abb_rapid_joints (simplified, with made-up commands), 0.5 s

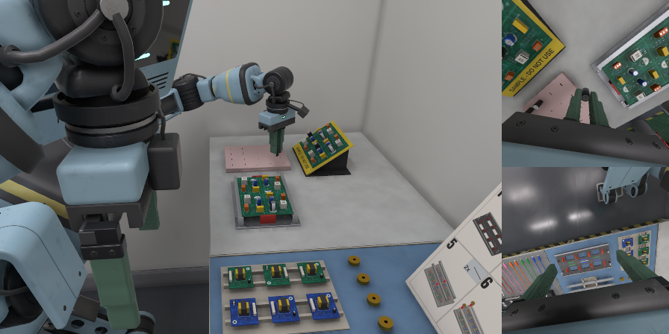R joints 47 128 29 102 141 -114 30, 317 -385 347, 0 0 -100, 0 100 0, 110. L joints 138 55 -87 87 -84 102 -19, 571 369 98, 1 0 -100, -79 -61 -1, 15. Torso joints 254. Base. Camera 392 -643 570, 9 88 -47, 100 -10 1
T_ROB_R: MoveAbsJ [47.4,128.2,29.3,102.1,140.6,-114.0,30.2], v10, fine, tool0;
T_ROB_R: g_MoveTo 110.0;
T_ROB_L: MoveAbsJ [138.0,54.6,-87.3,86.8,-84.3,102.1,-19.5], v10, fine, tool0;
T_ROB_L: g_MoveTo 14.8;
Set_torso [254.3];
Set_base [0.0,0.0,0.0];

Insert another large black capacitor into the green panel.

T_ROB_R: MoveAbsJ [47.4,128.1,29.2,102.2,140.6,-113.9,30.3], v10, fine, tool0;
T_ROB_L: MoveAbsJ [139.0,49.3,-88.8,99.6,-80.1,98.7,39.1], v300, fine, tool0;
T_ROB_L: g_MoveTo 8.7;
Set_torso [255.3];
Set_base [-0.1,0.0,0.0];
